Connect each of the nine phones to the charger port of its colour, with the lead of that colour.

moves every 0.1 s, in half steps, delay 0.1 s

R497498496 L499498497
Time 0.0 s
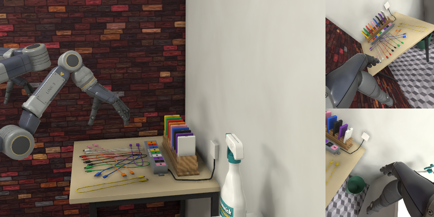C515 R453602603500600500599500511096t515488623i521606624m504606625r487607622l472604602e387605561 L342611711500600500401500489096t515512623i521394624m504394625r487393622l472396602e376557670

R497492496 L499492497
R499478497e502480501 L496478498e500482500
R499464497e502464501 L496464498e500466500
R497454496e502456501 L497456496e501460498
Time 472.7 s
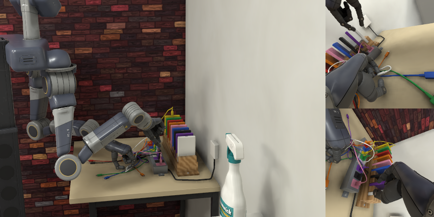C515 R494646672547587516503480598009t515529624i515564625m506544574r490540566l479539560e415646608 L460680684528596493406529520008t517469607i518437608m506456574r490460566l478461559e355650734

hold
hold
hold
hold
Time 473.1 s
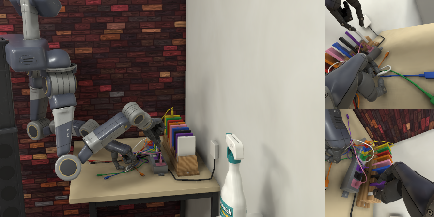C515 R494646672547587516503480598009t515529624i515564625m506544574r490540566l479539560e415646608 L460680684528596494406529520007t517468607i518437608m506456574r490460566l478461559e355650734

L505502498503500512500t500496500i500504500
L510504494506500525500i500505500
L507502495505500518500t500496500i501505500
Li501505500
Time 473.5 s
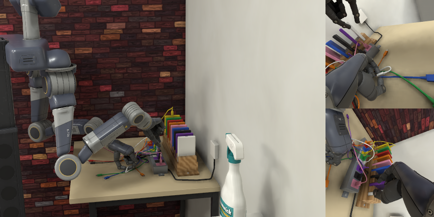C515 R494646672547587516503480598009t515529624i515564625m506544574r490540566l479539560e415646608 L461681684519598496404520520003t517466607i518440608m506456574r490460566l478461559e358650728

L497500501i501505500
L497498501500500500500t500499500i500505500
L497494501t500502499i500501499
L498486499t501498498i501504498
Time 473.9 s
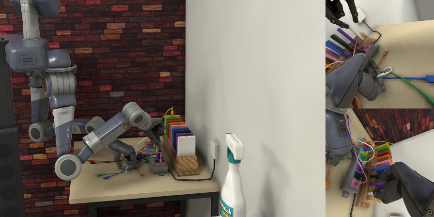C515 R494646672547587516503480598009t515529624i515564625m506544574r490540566l479539560e415646608 L461681684517599497404517521000t517464607i519445609m506456574r490460566l478461559e359650726

L498478499t501494497i501507496m500500497r500500497l501500497
L497472501t501492496i501508495
L497462501i501507496m500500497
R497498501 L497456501t501492496m500500497r500500497l501499498
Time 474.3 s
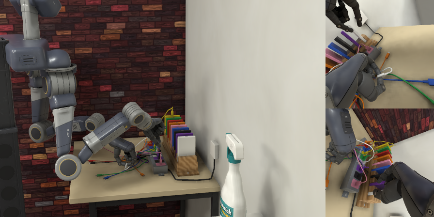C515 R494646672547587516503480598009t515529624i515564625m506544574r490540566l479539560e415646608 L461676684517599497404517521000t518464606i519447608m506456571r490460563l479461557e360650725

L497470501m500500497l501499498
Lm500500497r500500497l500500498
Lm500500497r500500497l500500498
hold
L496496503499498502500m500500497r500499497l500499498
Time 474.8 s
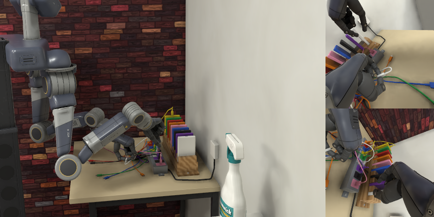C515 R494646672547587516503480598009t515529624i515564625m506544574r490540566l479539560e415646608 L461671684517599497404517521000t518464606i519447608m506456567r491460560l479460554e361650724

L490482515500494504500
L483466532502490510500
L480456541502486514500m500499498r499499499l500499499
L480454546502484514500
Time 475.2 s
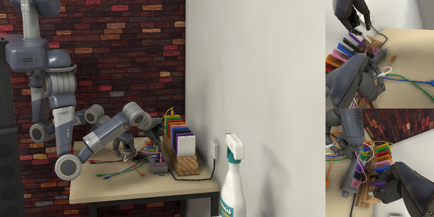C515 R494646672547587516503480598009t515529624i515564625m506544574r490540566l479539560e415646608 L459668687513599498402513517000t518464606i519447608m507456565r491459557l479459552e361650723

L479456552502482514500e516496472
L480458557501480516500r500499499e518496467
L482462560501478516500e525494466
L488466567500474513500
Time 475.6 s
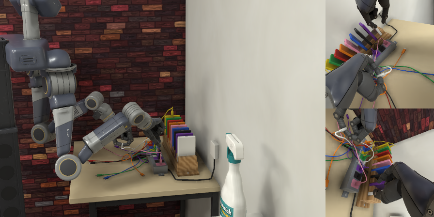C515 R494646672547587516503480598009t515529624i515564625m506544574r490540566l479539560e415646608 L455658698502600499400502504000t518464606i519447608m507455563r490458557l478458552e365650718

L491470574498472513500
L493476579499470511500
L496482582500470509500
L495488584499470506500
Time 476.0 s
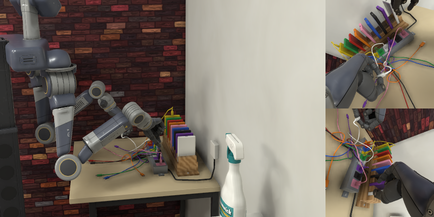C515 R494646672547587516503480598009t515529624i515564625m506544574r490540566l479539560e415646608 L453652714493600498402493483000t518464606i519447608m507455563r490458556l478458551e371648712

L495494584501472503500
L495498584504474497500
L496502582503474495500
L495506580503476493500e494504508
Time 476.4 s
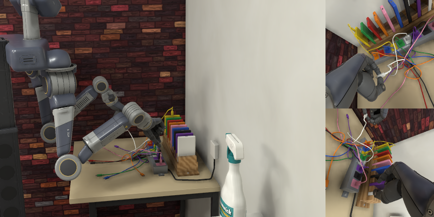C515 R494646672547587516503480598009t515529624i515564625m506544574r490540566l479539560e415646608 L452650732492600497408491463000t518464606i519447608m507455563r490458556l478458551e375647712

L495510575504478491500e489504510
L497510572507480490500e488506512
L500510569507482490500
L504510566506482492500
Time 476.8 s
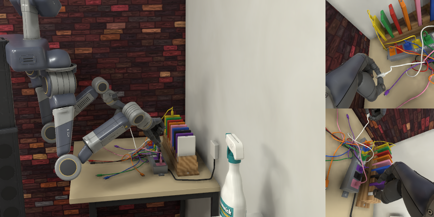C515 R494646672547587516503480598009t515529624i515564625m506544574r490540566l479539560e415646608 L452652749498600498415498447000t518464606i519447608m507455563r490458556l478458551e374648714

L506510561505482494500
L505508554505486494500
L502504532504492495500
hold
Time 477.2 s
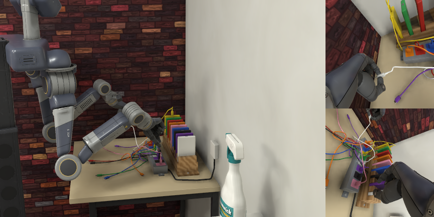C515 R494646672547587516503480598009t515529624i515564625m506544574r490540566l479539560e415646608 L454655762503600502422504437000t518464606i519447608m507455563r490458556l478458551e375648715

hold
hold
hold
hold
